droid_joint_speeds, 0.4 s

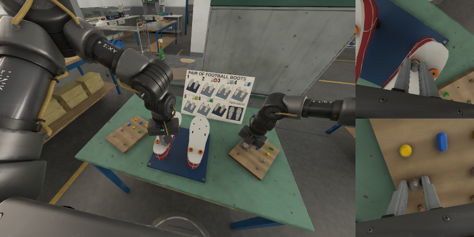R joints 99 34 -121 98 -63 4 12, 531 -288 31, 0 0 -100, -64 -77 0, 25. L joints 121 14 -115 127 -59 14 -148, 406 110 169, 0 0 -100, -21 98 0, 15. Torso joints 676. Base. Camera 131 13 594, 70 12 -71, 16 -99 0

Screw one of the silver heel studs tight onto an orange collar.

[0.00, 0.00, 0.00, 0.00, 0.00, 0.00, 0.00, 0.77, -0.01, 0.00, 0.01, -0.02, 0.00, 0.03, -0.05, 0.76, 0.000, 0.000, 0.000, 0.000]
